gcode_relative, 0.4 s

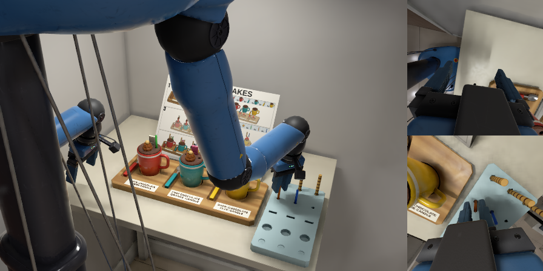R 545 -225 70, 8 12 -99, 84 -54 0, 20. L 217 293 102, -7 27 -96, 97 24 0, 94. Base. Camera -432 -582 843, 72 47 -51, 56 -83 3

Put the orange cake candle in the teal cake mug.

T1 G91 G1 X0.1 Y0.1 Z0.6 A0.0 B0.0 C0.0 S6.7
